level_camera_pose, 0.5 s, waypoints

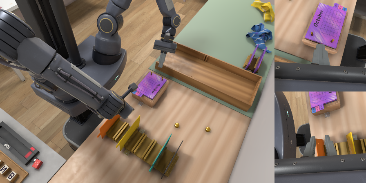R -54 696 457, 14 82 55, 75 28 -60, 22. L 124 739 728, -21 77 -61, -95 0 32, 0. Base. Camera 849, 0 80 60, 100 0 0
R486674364514582555575528440022 L531685432479577439405500532000 B500500500

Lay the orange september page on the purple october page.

R471677354528582550583505444022 L531685432479576439405500532000
